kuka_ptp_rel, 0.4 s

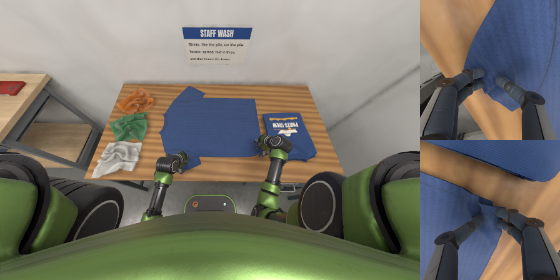R joints 22 -10 109 29 -71 131, 440 -311 838, 0 0 -100, -91 -41 0, 21, tips 0 -20 145, 12 18 146, -12 19 146. L joints -10 -29 123 12 -56 161, 339 157 837, 0 0 -100, 90 -43 0, 19, tips 0 19 144, 12 -18 145, -12 -18 145. Torso joints 678. Base. Head 0 63. Camera 94 0 1663, 45 0 -89, 0 -100 0

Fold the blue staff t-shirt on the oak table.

R: PTP_REL {A1 -0.44, A2 0.48, A3 -0.35, A4 -0.22, A5 0.09, A6 0.47}
R: GRIP(1.9)
R: SET_thumb({thumb_x 0.0, thumb_y 14.9, thumb_z -4.8})
R: SET_index({index_x 0.0, index_y -12.3, index_z -3.7})
R: SET_middle({middle_x 0.0, middle_y -12.3, middle_z -3.5})
L: PTP_REL {A1 -0.30, A2 0.60, A3 -0.28, A4 -0.27, A5 -0.25, A6 0.43}
L: GRIP(1.9)
L: SET_thumb({thumb_x 0.0, thumb_y -15.3, thumb_z -5.2})
L: SET_index({index_x 0.0, index_y 11.7, index_z -3.5})
L: SET_middle({middle_x 0.0, middle_y 11.6, middle_z -3.5})
